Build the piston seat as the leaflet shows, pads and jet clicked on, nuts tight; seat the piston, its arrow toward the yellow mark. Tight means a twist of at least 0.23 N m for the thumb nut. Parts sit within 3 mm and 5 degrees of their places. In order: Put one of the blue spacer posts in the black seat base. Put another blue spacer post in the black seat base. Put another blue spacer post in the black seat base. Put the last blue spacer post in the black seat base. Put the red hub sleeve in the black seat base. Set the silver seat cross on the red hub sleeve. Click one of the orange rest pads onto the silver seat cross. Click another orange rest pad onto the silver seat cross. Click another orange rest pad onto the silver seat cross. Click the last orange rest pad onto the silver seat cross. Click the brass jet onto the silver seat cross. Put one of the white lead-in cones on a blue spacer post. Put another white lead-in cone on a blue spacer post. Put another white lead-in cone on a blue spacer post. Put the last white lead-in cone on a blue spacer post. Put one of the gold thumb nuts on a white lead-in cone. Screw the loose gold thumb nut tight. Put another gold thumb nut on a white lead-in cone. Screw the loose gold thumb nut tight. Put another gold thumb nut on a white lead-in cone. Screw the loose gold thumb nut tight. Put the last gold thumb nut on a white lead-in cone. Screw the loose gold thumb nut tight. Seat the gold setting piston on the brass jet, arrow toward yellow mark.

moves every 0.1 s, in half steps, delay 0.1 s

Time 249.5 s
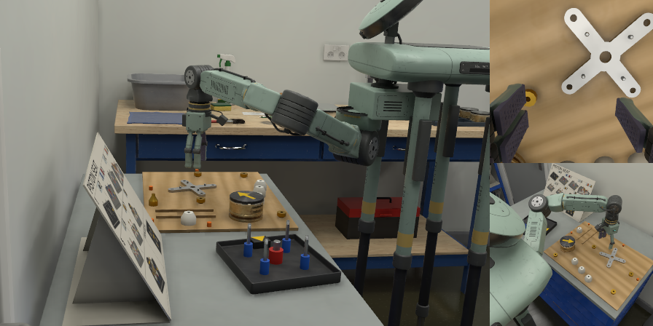C515 R469615682501600500527500596082e531565618

R476542552
R485548531
R492542513
R498524504
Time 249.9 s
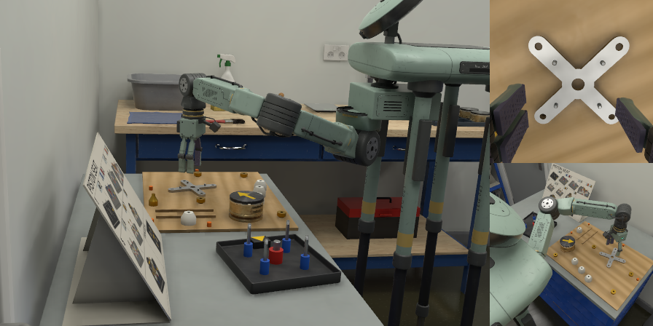C515 R465624689500600500529500596082e525569622

hold
hold
hold
hold
R502518499
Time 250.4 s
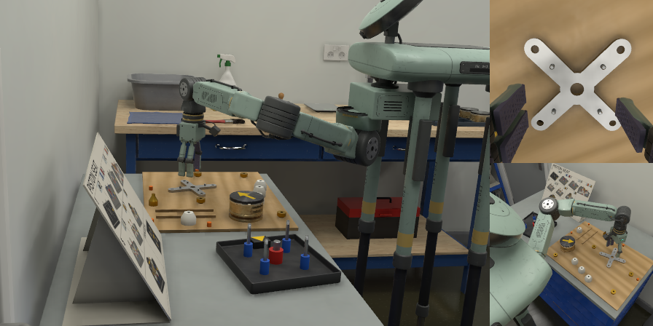C515 R465625689500600500529500596082e525570622

R503536500e499510496
R503550500e498518494
R502554499e496520495
R502542499
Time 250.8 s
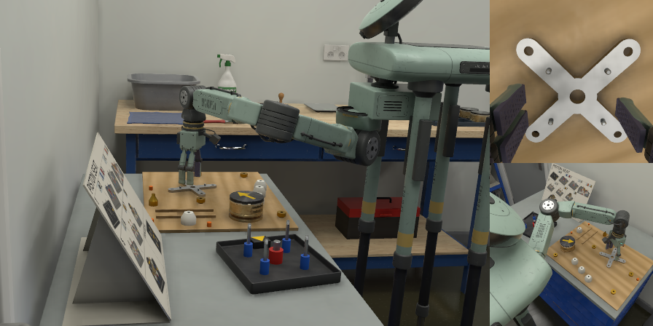C515 R465634689500600500529500596082e524573621

R502528499
R500512500
R500506500
hold
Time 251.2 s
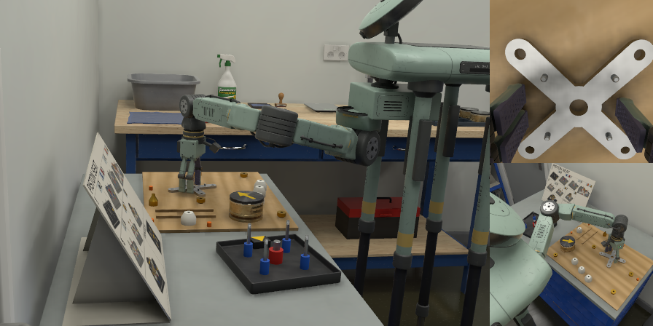C515 R465638689500600500529500596082e524575620

R500500500500500500472
hold
hold
hold
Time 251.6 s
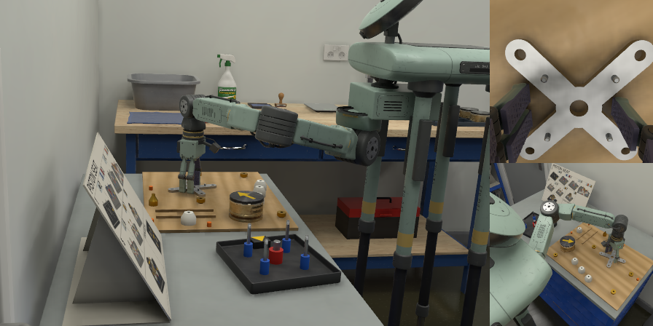C515 R465638689500600500529500596067e524575620

hold
hold
hold
hold
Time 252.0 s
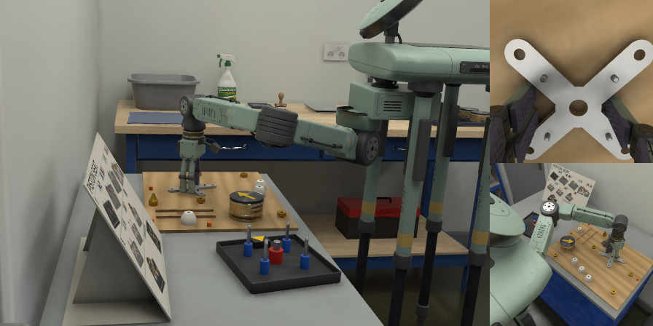C515 R465638689500600500528500596064e524575620

R500480500
R500454500
R502422499e509462509
R503404493e513454508
R511406475500498500500e526454496
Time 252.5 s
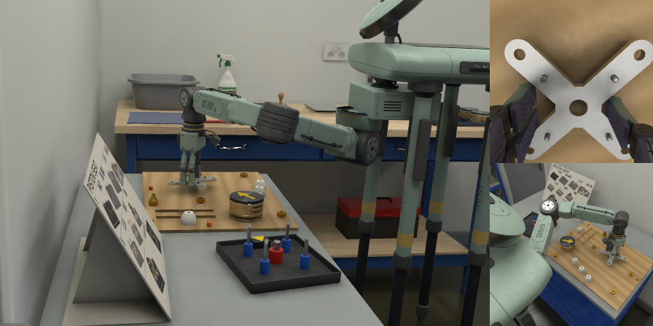C515 R466629689500600500529500596064e525571621

R522422452500496500500
R534452424500490500500
R542476405499484498500e573492444
R548488393500482497500e584498439
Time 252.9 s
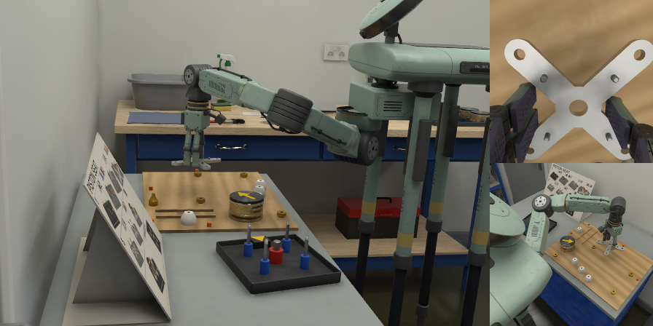C515 R471613677499600500524500597064e537564613

R548490393500482497500e588502444
R548492393500484500500e588508448
R547494391499484498500e590508454
R550492392499484498500e589508460
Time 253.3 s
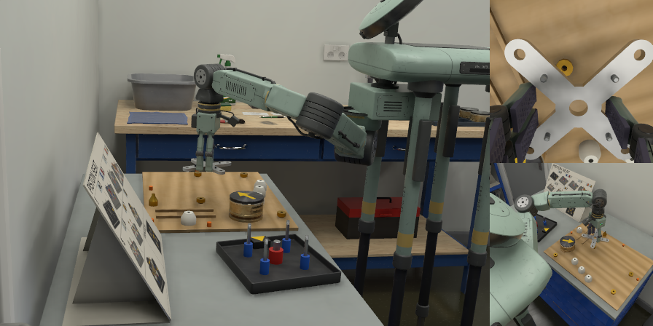C515 R480612658500600500513500599064e551565605

R548494393499484498500e587510467
R548494393500484500500e587510474
R548492393499484498500e584510479
R547492394499484498500e575510485
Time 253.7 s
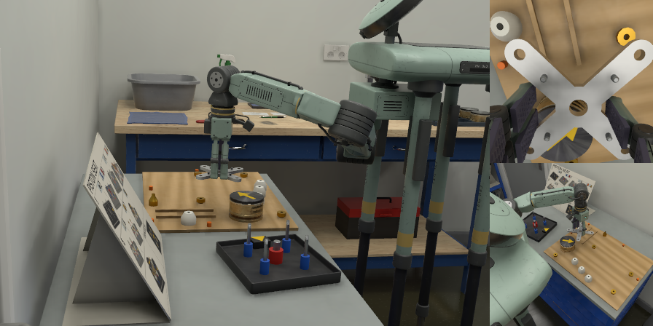C515 R491610633500600500500500600064e574568596

R547492394499484498500e573510489
R547492391500484500500e573512491
R547490391500484500500e568510495
R548492393499484498500e560508498
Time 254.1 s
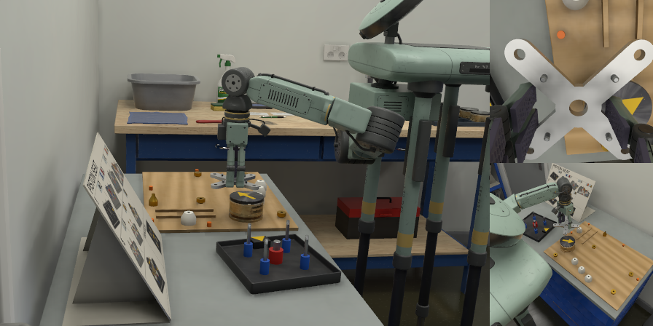C515 R501608612500600501489499599064e589570595

R548494393497484500500e552508500
R548494393497484500500e547502503
R549492390500484500500e548480512
R547492394500486500500e538472515
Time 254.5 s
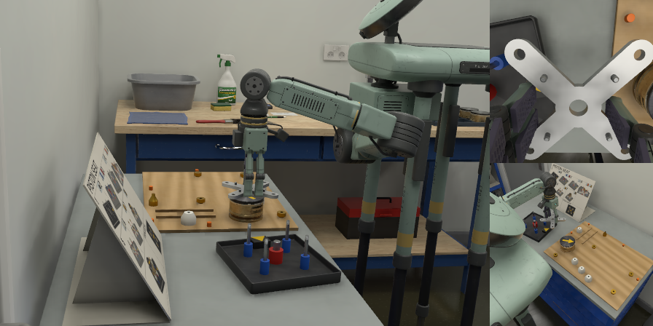C515 R510607592500600500479500598064e597571595

R548490393497484500500e529486509
R546492397497484500500e520500503
R542494405498486501500e511500502
R532494425500490500500
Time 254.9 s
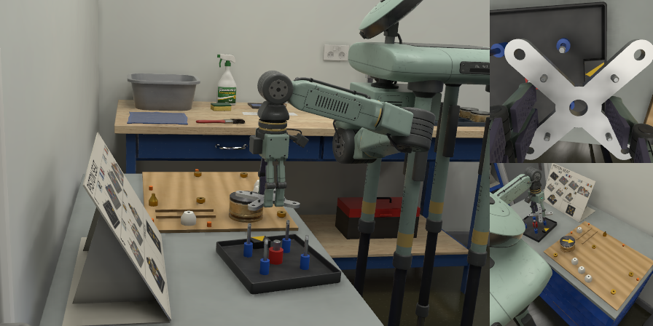C515 R522606569500600500467500595064e604569597

R522496449497492500500
R510498476
R503498490
R499498498500500500500
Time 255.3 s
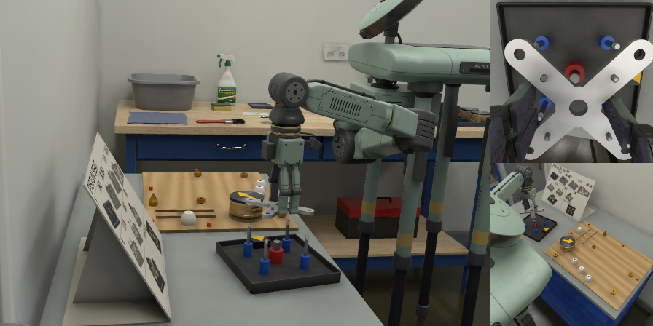C515 R526605559500600500463500593064e604569597

hold
R498502501
R498514501
R498530501
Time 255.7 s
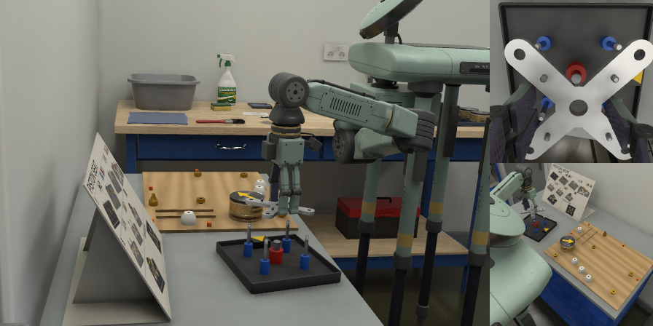C515 R526605559500600500463500593064e604570597

R500546500
R501552502
R501542502e510518497
R500530500e503508498
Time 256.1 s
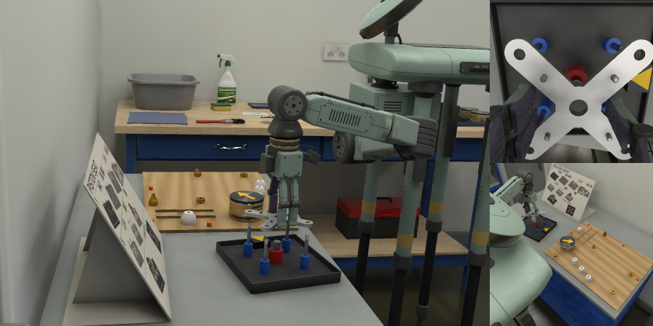C515 R526615559500600500463500593064e606575595

R500520500
R500516500
R500510500
hold
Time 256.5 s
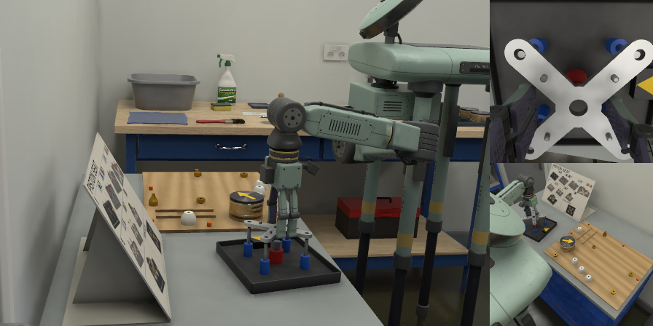C515 R526619559500600500463500593064e607576595

hold
hold
R500512500
R500526500
R500534500
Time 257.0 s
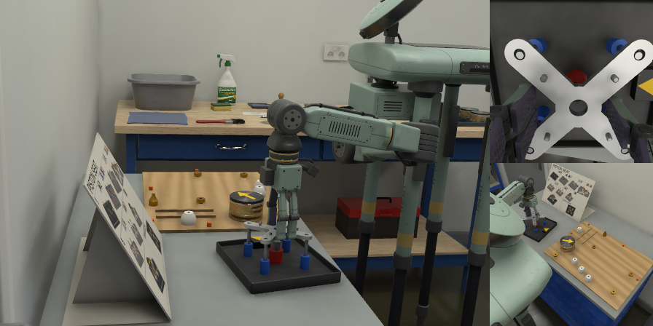C515 R526621559500600500463500593064e607577595

R500530500
R500528500
R500526500e504508499
R500522500
